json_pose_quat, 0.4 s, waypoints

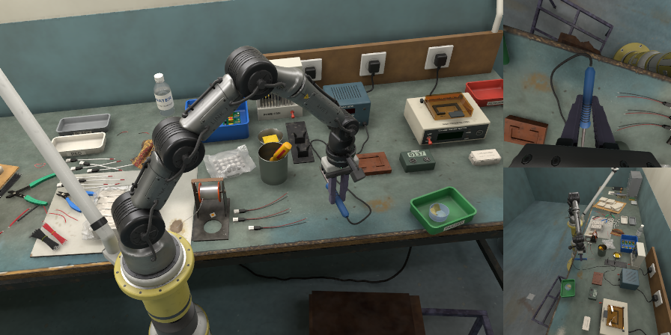R 444 -189 64, 0 0 -100, -83 56 0, 17. Camera -267 -601 942, 52 52 -68, 65 -75 -7
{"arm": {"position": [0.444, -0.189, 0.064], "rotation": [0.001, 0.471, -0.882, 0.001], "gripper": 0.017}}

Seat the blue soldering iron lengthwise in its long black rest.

{"arm": {"position": [0.528, -0.050, 0.082], "rotation": [0.008, 0.413, -0.911, 0.006], "gripper": 0.000}}
